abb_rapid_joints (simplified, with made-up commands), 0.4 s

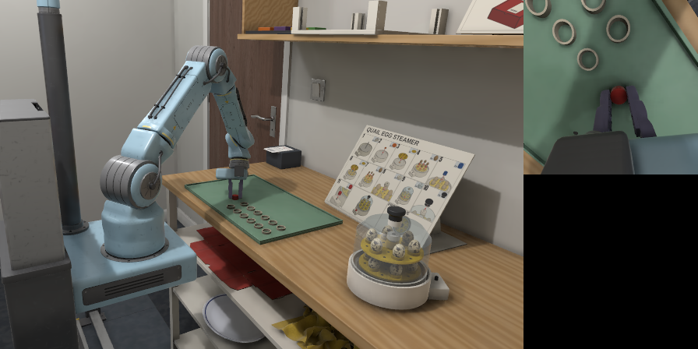R joints -28 43 2 105 -33 64 144, 465 183 24, -21 -35 -91, -87 50 1, 21. Torso joints 523. Base. Camera -208 -975 514, 53 80 -30, 84 -54 4
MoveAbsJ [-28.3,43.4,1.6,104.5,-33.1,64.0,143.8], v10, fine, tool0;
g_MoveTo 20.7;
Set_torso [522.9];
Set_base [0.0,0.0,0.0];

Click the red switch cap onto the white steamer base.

MoveAbsJ [-28.3,42.3,1.5,104.6,-33.2,65.1,143.1], v30, fine, tool0;
g_MoveTo 10.8;
Set_base [0.0,0.1,0.0];
